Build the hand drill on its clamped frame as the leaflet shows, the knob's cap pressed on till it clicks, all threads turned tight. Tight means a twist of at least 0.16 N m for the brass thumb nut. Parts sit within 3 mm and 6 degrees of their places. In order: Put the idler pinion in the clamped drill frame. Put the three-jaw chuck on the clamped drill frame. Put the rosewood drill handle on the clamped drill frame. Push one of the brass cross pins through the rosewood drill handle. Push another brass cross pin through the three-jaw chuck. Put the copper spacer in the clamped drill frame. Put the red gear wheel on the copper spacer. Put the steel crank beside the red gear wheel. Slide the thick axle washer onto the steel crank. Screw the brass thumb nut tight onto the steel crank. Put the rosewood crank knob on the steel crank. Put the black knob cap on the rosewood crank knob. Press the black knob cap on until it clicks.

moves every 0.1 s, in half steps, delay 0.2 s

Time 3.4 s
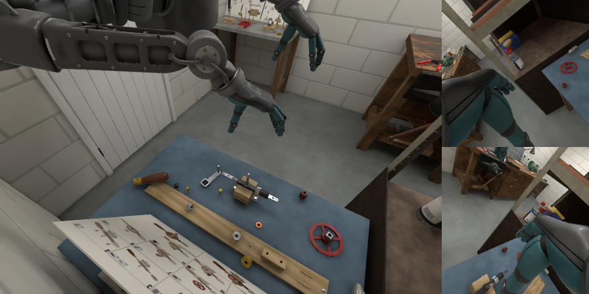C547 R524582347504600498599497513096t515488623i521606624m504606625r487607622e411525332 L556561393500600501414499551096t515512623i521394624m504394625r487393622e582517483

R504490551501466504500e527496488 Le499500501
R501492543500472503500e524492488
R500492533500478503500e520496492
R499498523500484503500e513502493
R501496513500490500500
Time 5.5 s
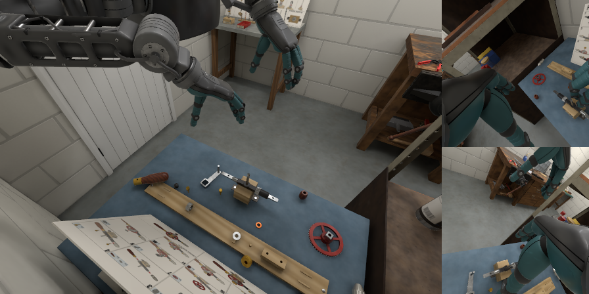C547 R495579346499600498596501527096t515488623i521606624m504606625r487607622e387525337 L532561368500600501428499570096t515512623i521394624m504394625r487393622e580517453

B506482418
B508482416
B508482415
B509483415
B510484417
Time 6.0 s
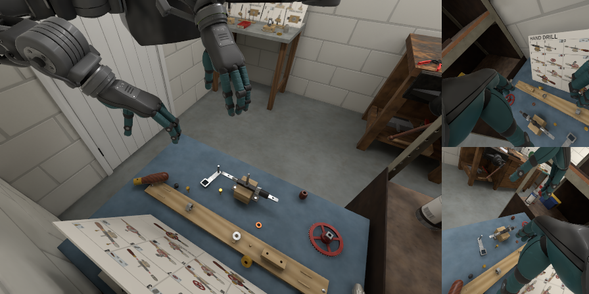C547 R457579333499600499600501497096t515488623i521606624m504606625r487607622e350525356 L498561343500600501452499587096t515512623i521394624m504394625r487393622e569517411

B511485419
B511486423
B511488428
B510490434
B509492440
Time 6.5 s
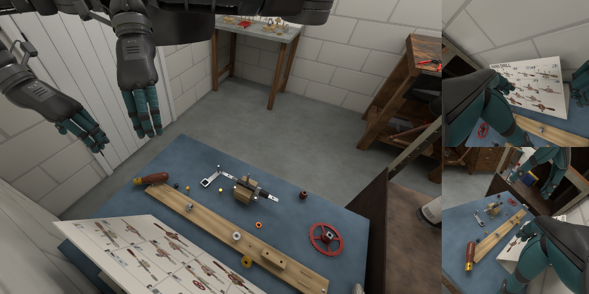C547 R414579331499600499594501466096t515488623i521606624m504606625r487607622e318525389 L457561327500600501481499598096t515512623i521394624m504394625r487393622e542517366

B509493448
B508495456
B506496465
B504497474
B503498484
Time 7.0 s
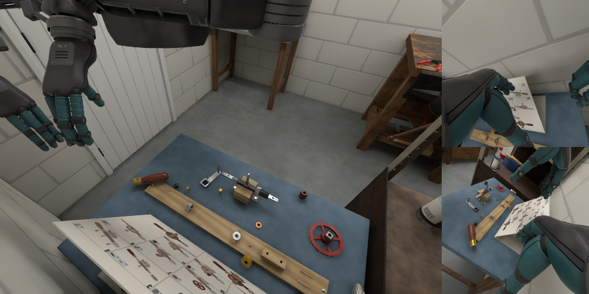C547 R393579334499600499587501450096t515488623i521606624m504606625r487607622e308525409 L434561323501600501499499600096t515512623i521394624m504394625r487393622e525517347

B501499493
hold
hold
hold
hold
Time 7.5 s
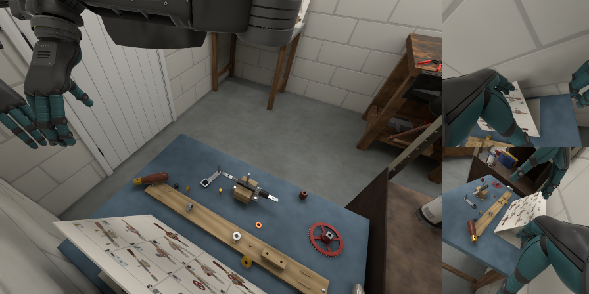C547 R389579336499600499585501447096t515488623i521606624m504606625r487607622e307525413 L430561323500600501502499600096t515512623i521394624m504394625r487393622e522517344

hold
hold
R500508500e500508500 L500508500e500508500
R500524500e500524500 L500522500e500522500
R500540500e500538500 L500540500e500540500
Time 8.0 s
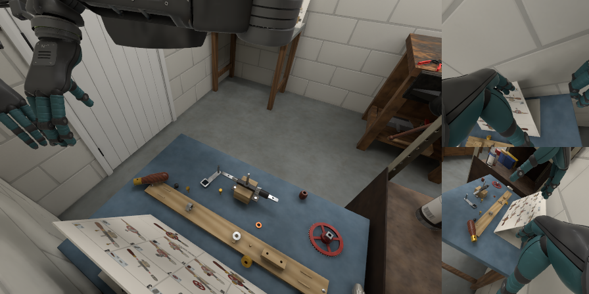C547 R389579336498600499585501447096t515488623i521606624m504606625r487607622e307526413 L430561323500600501502499600096t515512623i521394624m504394625r487393622e522518344

R500550500e500546500 L500550500e500548500
R500554500e500548500 L500556500e500552500
R500556500e500548500 L500554500e500550500
R500550500e500546500 L500550500e500548500
R500542500e500546500 L500544500e500544500
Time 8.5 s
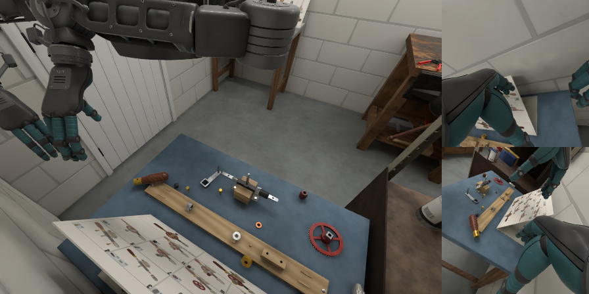C547 R389592336498600499585501447096t515488623i521606624m504606625r487607622e307537413 L430574323500600501502499600096t515512623i521394624m504394625r487393622e522530344

R500542500e500546500 L500544500e500546500
R500542500e500546500 L500540500e500544500
R500532500e500542500 L500532500e500538500
R500516500e500524500
hold
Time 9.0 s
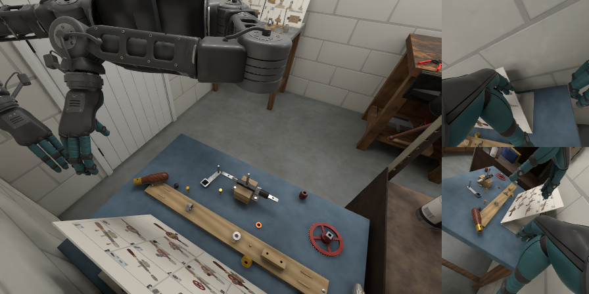C547 R389602336498600499585501447096t515488623i521606624m504606625r487607622e307547413 L430584323500600501502499600096t515512623i521394624m504394625r487393622e522539344

hold
hold
hold
R500500500
Li499500500m500505500r500501500
Li497500500m500529496r500518501
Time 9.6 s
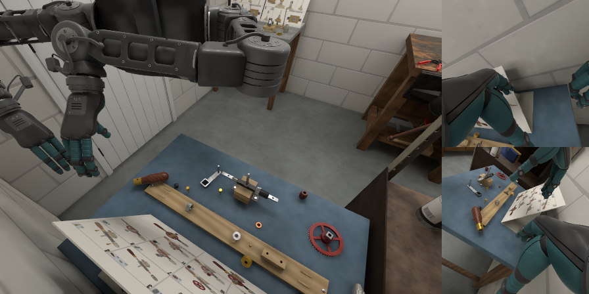C547 R389603336498600499585501447096t515488623i521606624m504606625r487607622e307550413 L430585323500600501502499600096t515512623i521394624m504394625r487393622e522542344

Li496500500m501554477r501548490
Li495500500m502553460r502563461
Lm502532455r502545449
hold
Lm500501489r501502480
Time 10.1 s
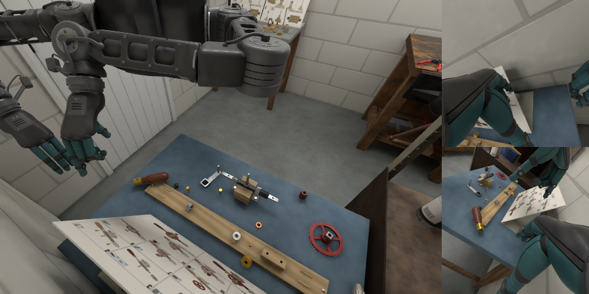C547 R389603336498600499585501447096t515488623i521606624m504606625r487607622e307550413 L430585323500600501502499600072t515512623i516395624m506454587r489458587e522542344

Lm500501496r500500492
Lr500500495
hold
hold
hold
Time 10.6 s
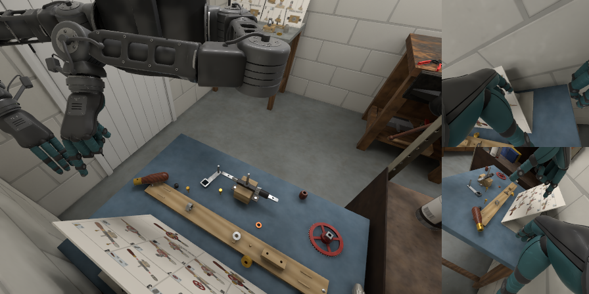C547 R389603336498600499585501447096t515488623i521606624m504606625r487607622e307550413 L430585323500600501502499600072t515512623i515395624m506457574r490459566e522542344

L510508499t500497501i500502501
L523518498t500495502i500510502
L537532496500504500500t500489501i500517501
L547540495500506500500t500488501i500514501
L555548492500510500500t500488500i500510500
L561552492500516500500t500490500i500512500
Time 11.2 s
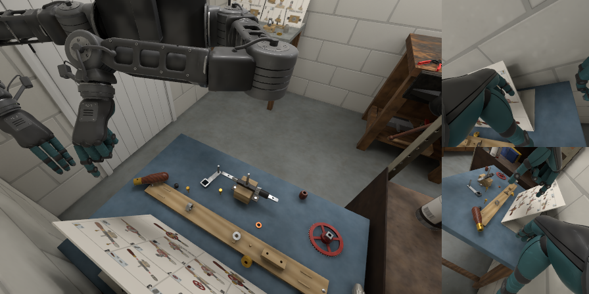C547 R389603336499600499585501447096t515488623i521606624m504606625r487607622e307550413 L435590323500600501504499600056t515504625i515408626m506457574r490460566e526544344

L564554492500520500500t500489500i500511500e580520527
L564556492500522500500t500489500i500511500
L564556492500522500500t500490500i500505500
L561556492500524500500t500491500i500504500
L561558492500526500500t500494499i501510498m500500499r500500499
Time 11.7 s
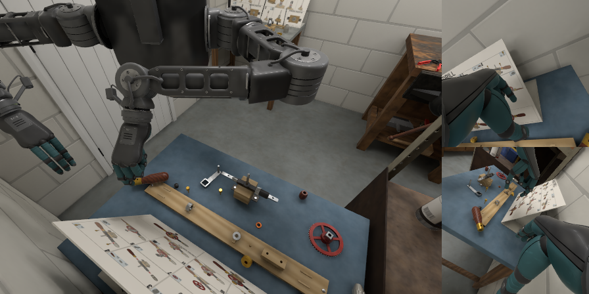C547 R389603336499600499585501447096t515488623i521606624m504606625r487607622e307551413 L453605321500600501522499598030t515486625i515425626m506457574r490460566e549551353

L561558492500524500500t500498500i500502500m500499500r501500500e566516548
L561560492500522500500t500493499i500507499e561510547
R500500500 L560560494500522500500t500499500i499496501m500500501r500500501
L557564494500520500500
L554562493500516500500
